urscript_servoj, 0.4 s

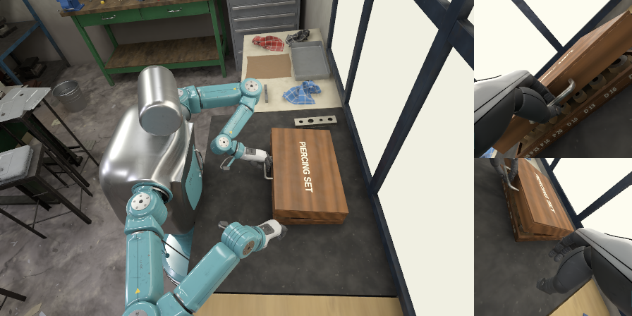R joints 101 81 -84 130 -93 58 -168, 441 -263 153, 0 0 -100, 77 64 0, 49, tips 15 15 125, 21 78 126, 4 79 126. L joints 94 24 -105 141 20 -110 112, 432 69 90, 34 0 -94, -94 -1 -34, 0, tips 14 -45 122, 18 -53 125, 4 -47 123. Torso joints 224. Base. Camera 461 -613 1005, -13 63 -77, 99 5 -12
servoj([1.7675, 1.4093, -1.4601, 2.2730, -1.6304, 1.0186, -2.9370]) # right
rq_move(125) # right
set_thumb([0.015, 0.015, 0.125]) # right
set_index([0.021, 0.078, 0.126]) # right
set_middle([0.004, 0.079, 0.126]) # right
servoj([1.6419, 0.4187, -1.8398, 2.4568, 0.3456, -1.9264, 1.9551]) # left
rq_move(255) # left
set_thumb([0.014, -0.045, 0.122]) # left
set_index([0.018, -0.053, 0.125]) # left
set_middle([0.004, -0.047, 0.123]) # left
set_torso([0.224])
set_base([0.000, 0.000, 0.0000])

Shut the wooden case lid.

rq_move(126) # right
servoj([1.6182, 0.4164, -1.8826, 2.4450, 0.3084, -1.9120, 1.9766]) # left
set_thumb([0.018, -0.068, 0.111]) # left
set_index([0.019, -0.036, 0.118]) # left
set_middle([0.005, -0.043, 0.121]) # left
